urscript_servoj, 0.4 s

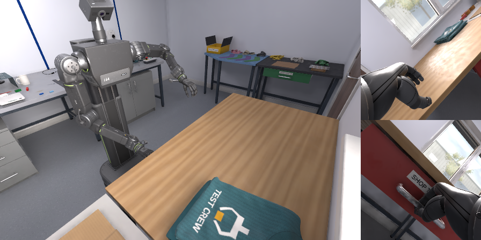R joints -3 4 -30 69 -109 -31 121, 490 -84 674, 67 -1 -74, 74 1 67, 0, tips 13 33 103, 17 40 105, 4 36 101, -10 39 100, -23 45 91. L joints -60 73 32 131 16 -25 57, 419 345 923, 37 -7 -93, -91 17 -38, 40, tips 12 -13 104, 18 -66 105, 3 -65 105, -11 -66 102, -23 -67 92. Torso joints 740. Base. Camera 1060 -514 1412, -55 64 -54, 77 64 -3
servoj([-0.0477, 0.0754, -0.5283, 1.2064, -1.9109, -0.5457, 2.1126]) # right
rq_move(255) # right
set_thumb([0.013, 0.033, 0.103]) # right
set_index([0.017, 0.040, 0.105]) # right
set_middle([0.004, 0.036, 0.101]) # right
set_ring([-0.010, 0.039, 0.100]) # right
set_little([-0.023, 0.045, 0.091]) # right
servoj([-1.0526, 1.2779, 0.5645, 2.2824, 0.2749, -0.4326, 0.9872]) # left
rq_move(128) # left
set_thumb([0.012, -0.013, 0.104]) # left
set_index([0.018, -0.066, 0.105]) # left
set_middle([0.003, -0.065, 0.105]) # left
set_ring([-0.011, -0.066, 0.102]) # left
set_little([-0.023, -0.067, 0.092]) # left
set_torso([0.740])
set_base([0.000, 0.000, 0.0000])

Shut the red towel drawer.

servoj([-0.0665, 0.0750, -0.5209, 1.2339, -1.9016, -0.5448, 2.0957]) # right
set_thumb([0.013, 0.030, 0.103]) # right
set_index([0.018, 0.043, 0.104]) # right
set_middle([0.002, 0.038, 0.101]) # right
set_ring([-0.010, 0.042, 0.101]) # right
set_little([-0.023, 0.047, 0.091]) # right
servoj([-1.0534, 1.2755, 0.5648, 2.2836, 0.2736, -0.4324, 0.9862]) # left
set_index([0.018, -0.065, 0.105]) # left
set_base([0.000, 0.000, 0.0001])
